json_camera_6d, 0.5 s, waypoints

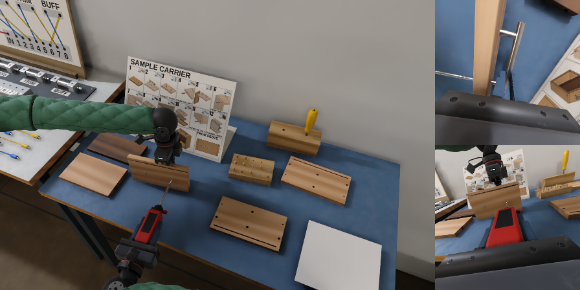R -197 235 937, 26 -70 67, 96 20 -17, 42. L -160 72 1077, 0 67 74, 25 -72 65, 11. Base. Camera 931, 0 -65 -76
{"right": {"position": [-0.197, 0.235, 0.937], "rotation": [0.010, -0.687, -0.726, 0.965, 0.198, -0.174], "gripper": 0.042}, "left": {"position": [-0.160, 0.072, 1.077], "rotation": [-0.968, -0.186, 0.169, 0.252, -0.718, 0.649], "gripper": 0.011}, "base": [0.000, 0.000, 0.000]}

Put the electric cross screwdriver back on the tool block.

{"right": {"position": [-0.194, 0.225, 0.945], "rotation": [0.010, -0.686, -0.728, 0.965, 0.197, -0.173], "gripper": 0.032}, "left": {"position": [-0.160, 0.072, 1.076], "rotation": [-0.968, -0.186, 0.169, 0.251, -0.716, 0.652], "gripper": 0.000}, "base": [0.000, 0.000, -0.001]}
